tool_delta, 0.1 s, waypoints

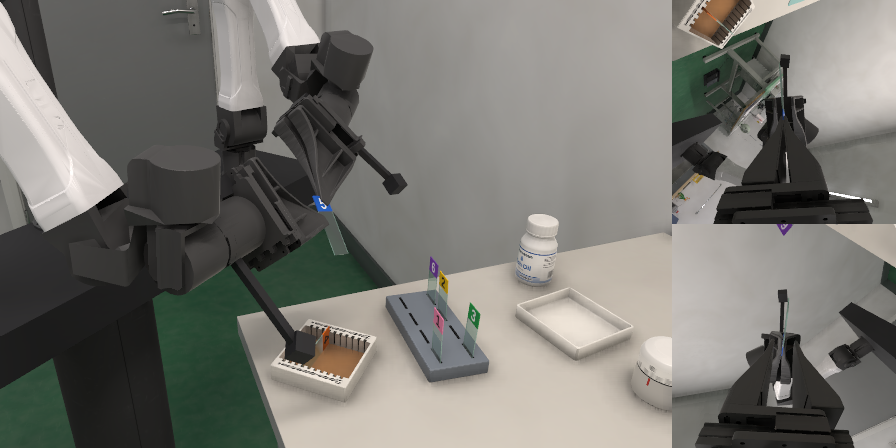R -23 290 585, 49 3 87, -68 65 35, 22. L -10 275 638, -24 23 -94, 69 -64 -34, 0. Camera 457, 0 44 90, 100 -1 0

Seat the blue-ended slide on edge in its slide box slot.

R506498513497498500494 L500500500500500500500
